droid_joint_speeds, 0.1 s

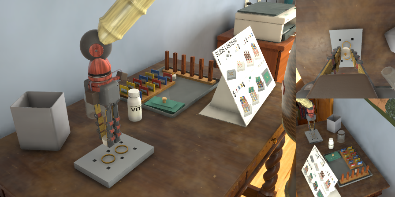R joints -26 60 22 52 0 46 -42, 704 326 110, -2 -1 -100, 93 -38 -1, 34. Torso joints 399. Base. Camera 350 1041 629, 27 -85 -45, -96 -28 -3

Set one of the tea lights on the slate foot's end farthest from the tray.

[0.00, 0.24, -0.01, -0.15, 0.00, -0.08, 0.00, 0.76, 0.000, 0.000, 0.000, 0.00]
